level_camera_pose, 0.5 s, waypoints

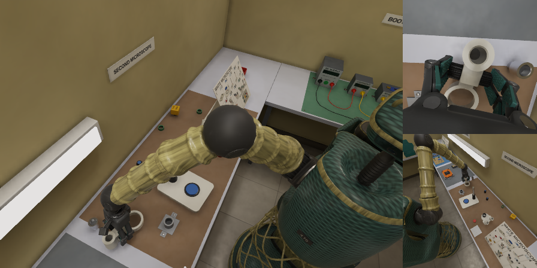R -252 957 370, -9 99 -10, -79 -1 62, 80. Base. Camera 1020, 5 72 69, 100 -7 0
R437739342491599490421499562080 B500500500

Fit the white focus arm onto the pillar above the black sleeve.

R456708361487599496464499593064
